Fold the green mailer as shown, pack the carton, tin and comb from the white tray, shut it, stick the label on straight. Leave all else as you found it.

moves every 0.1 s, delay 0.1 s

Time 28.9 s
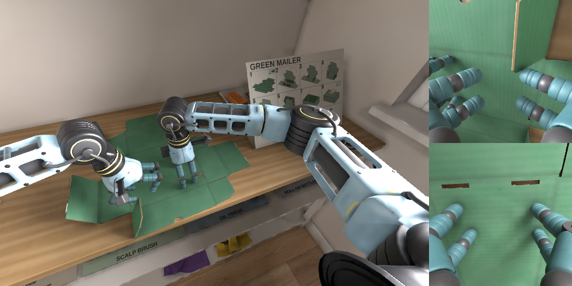C544 R472612341499600500538500407078t519448631i519543631m481550632r481460631e548558329 L446604319522597510412524460036t519527611i519474611m481474611r481526610e385546255

Ri500517499r500481498 L448479504
Ri500517499m500501500r500484498 L472488500
Ri500519498
Ri500518498r500501500
Ri500514498r500506501
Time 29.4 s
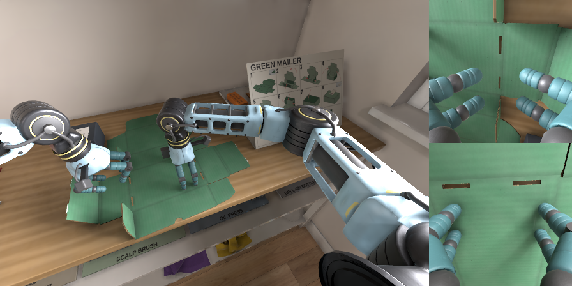C544 R473613341500600500538500407094t519446631i519556631m481553631r481439630e548558328 L430598320518598508411520459036t519527611i519474611m481474611r481526610e382543249

Ri500499500r500507501 L500500500
R501500500500500500500i500492502r500505501
Rt500502501i500490502m500501501r500504501 L501500500
Ri500493501
hold
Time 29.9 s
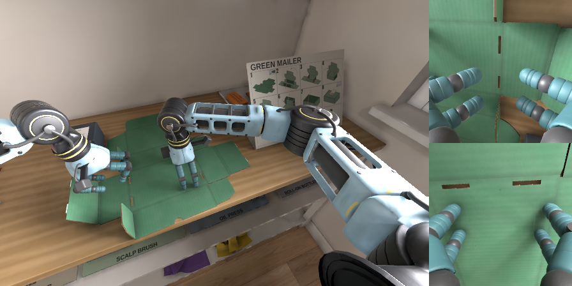C544 R473613341500600500538500407094t518446631i519556631m481553631r481445631e548558328 L430598320518598508411520458036t519527611i519474611m481474611r481526610e383543249

R501501499t500502500i500497500m500501500r500502500
R501502499 L499499499
R502507499i500499500r500501500 L495497498
R502510498 L484495496500501501500
R503510498 L461494491499501503500
Rr500499500 L442499486498500505500
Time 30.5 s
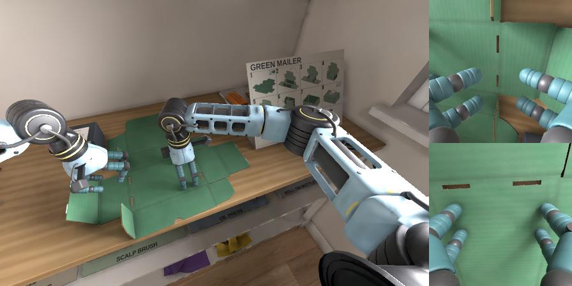C544 R473613341500600500538500407090t518447631i519553631m481553631r481447631e548558328 L428597319518598508411520459036t519527611i519474611m481474611r481526610e382543248

R502510499t501502501i500501500r500500501 L434513481496500508500
Rr500501500 L443525479495500510500
L466530486496500508500
Rr500501500 L487527494
Rm500502500 L499517499
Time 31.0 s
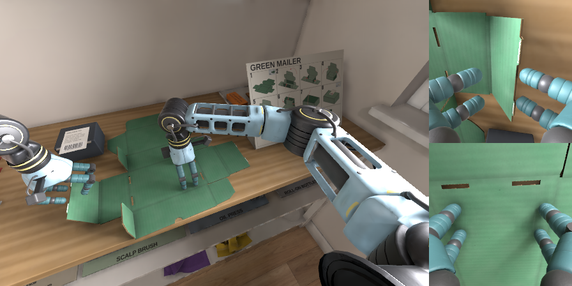C544 R473613341500600500538500407090t519446631i519552631m481553631r481446631e549558329 L406603313509600504410509458036t519527611i519474611m481474611r481526610e377545238

Rt500503501i500502501
hold
Rm500502500 L501501500
R503510499500500500500i500502500
Rr500501501
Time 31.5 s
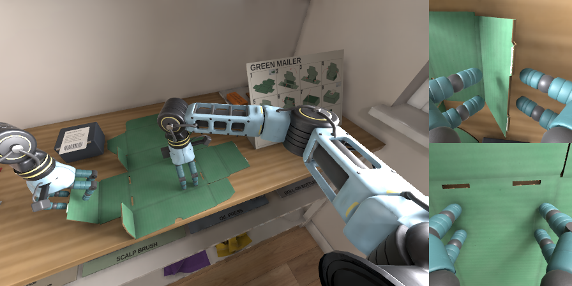C544 R473613341500600500538500407090t519447631i519553631m481553631r481447631e548558328 L405607312507600503409508458036t519527611i519474611m481474611r481526610e377546238

Rm500502500
L502499501
hold
L502499501
hold
Rt500503500r500501500
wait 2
Ri500502500 L504500502t500499499i500501499m500501499r500499499
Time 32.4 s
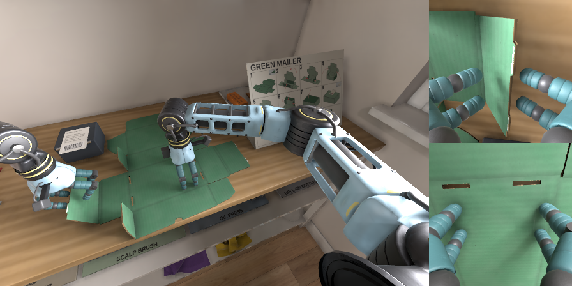C544 R473613341500600500538500407090t519447631i519553631m481553631r481447631e549558328 L405607312507600503409507458036t519527611i519474611m481474611r481526610e377546239

L507501503t500497498i500503498m500503498r500496498
L508501504r500496499
L508501503t500496499i500503499m500504499r500496499
L507500503t500495500i500505500m500505500r500495500
Ri500503500 L506498503t500495500i500505500m500505500r500495500
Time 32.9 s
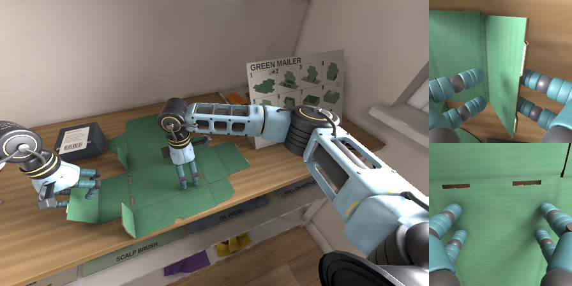C544 R473613341500600500538500407090t519447631i519553631m481553631r481447631e549558328 L407607313507600503409507458031t519523609i519477609m481477609r481523609e378546240

L506497503t500495500i500505500m500505500r500495500
L507497503t500495500i500505500m500505500r500495500
L507498502t500495500i500505500m500505500r500495500
L507498502t500495500i500505500m500505500r500495500
L506499502t500495500i500505500m500505500r500495500
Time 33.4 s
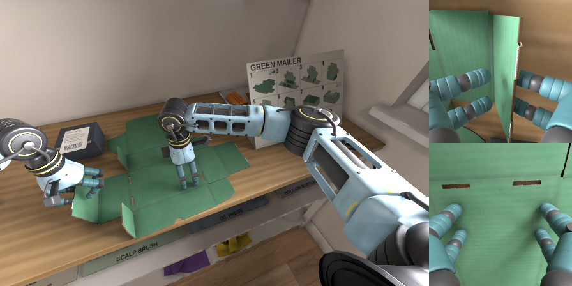C544 R473613341500600500538500407090t519447631i519553631m481553631r481447631e549558328 L410607314507600503409507458016t519516609i519484609m481484609r481516609e379546242

Rt500502501 L505499502t500500499i500505500m500505500r500495500
L504499502t500501500i500505500m500505500r500495500
Rr500501501 L505497502500500502500t500502500i500505500m500505500r500499500
L510487504497500508500i500505500m500505500r500501500
L517475507494500514500i500505500m500505500e518480531
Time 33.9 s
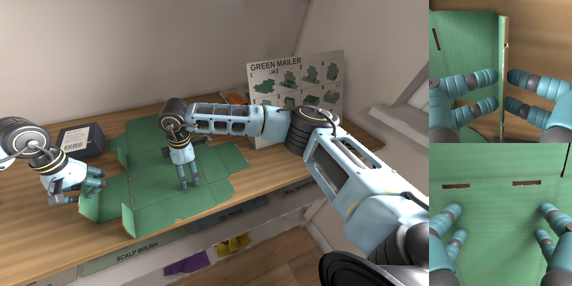C544 R473613341500600500538500407090t519447631i519553631m481553631r481447631e549558328 L411606315506600503409507458007t519514609i519491609m481491609r481510609e379546243

L526468512492500518500t500498499i500502498m500502498r500495498
L532466514491500519500t500494496i500506494m500506494r500489493
L538469516493500516500t500490493i500510489m500511489r500484487
L542474518495500512500i500511489m500512489r500485487
L549482521t500495496m500511490
